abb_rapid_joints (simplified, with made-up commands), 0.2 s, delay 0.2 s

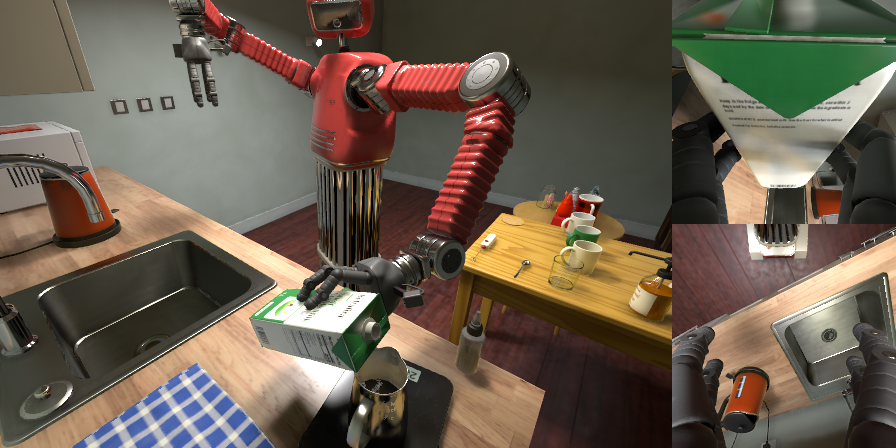R joints 119 7 -93 77 117 -97 -19, 470 41 410, 0 0 -100, 0 100 0, 126, tips 18 -74 147, 18 74 147, -18 74 147, -18 -74 147. L joints 45 99 -99 87 -98 -45 -5, 415 709 147, 98 6 -17, 18 -32 93, 52, tips 18 34 146, 18 -34 146, -18 -34 146, -18 34 146. Torso joints 570. Camera 540 1051 483, -38 -82 -44, -91 42 -1
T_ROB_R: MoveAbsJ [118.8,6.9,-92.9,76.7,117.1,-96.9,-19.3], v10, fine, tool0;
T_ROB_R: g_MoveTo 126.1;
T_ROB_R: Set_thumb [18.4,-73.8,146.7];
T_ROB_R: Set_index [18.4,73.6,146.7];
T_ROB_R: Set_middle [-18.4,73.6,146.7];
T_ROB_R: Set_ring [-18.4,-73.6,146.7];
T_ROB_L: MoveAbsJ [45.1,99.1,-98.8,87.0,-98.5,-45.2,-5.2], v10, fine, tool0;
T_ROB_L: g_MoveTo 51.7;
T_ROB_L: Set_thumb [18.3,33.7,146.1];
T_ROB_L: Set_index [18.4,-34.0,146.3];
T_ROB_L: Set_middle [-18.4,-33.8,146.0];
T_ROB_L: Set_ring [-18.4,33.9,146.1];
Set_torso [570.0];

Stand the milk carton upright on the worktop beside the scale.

T_ROB_R: MoveAbsJ [118.8,7.0,-92.9,76.8,117.1,-96.8,-19.2], v10, fine, tool0;
T_ROB_L: MoveAbsJ [45.7,101.3,-94.9,89.8,-97.5,-33.3,-21.9], v80, fine, tool0;
T_ROB_L: g_MoveTo 37.0;
T_ROB_L: Set_thumb [18.3,9.8,139.1];
T_ROB_L: Set_index [18.4,1.9,134.3];
T_ROB_L: Set_middle [-18.4,1.1,134.0];
T_ROB_L: Set_ring [-18.4,-0.9,134.1];
